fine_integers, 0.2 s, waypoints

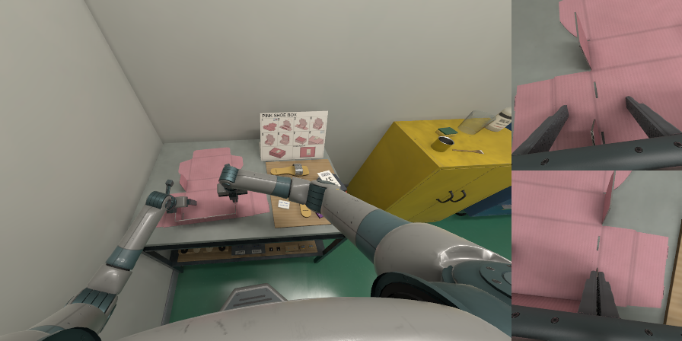R 589 31 64, 20 0 -98, -2 -100 0, 3. L 625 311 19, 45 -1 -90, -2 -100 0, 116. Base. Head -8 50. Camera 130 -11 834, 63 -9 -77, -14 -99 0
58882,3078,6415,31260,-303,3087,277,62515,31141,1882,30540,-330,7189,11609,0,0,0,-1411,8729

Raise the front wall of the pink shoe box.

59685,3114,4463,31184,-347,3286,389,61334,31131,2312,29418,-429,10696,11615,-5,-1,3,-1409,8729
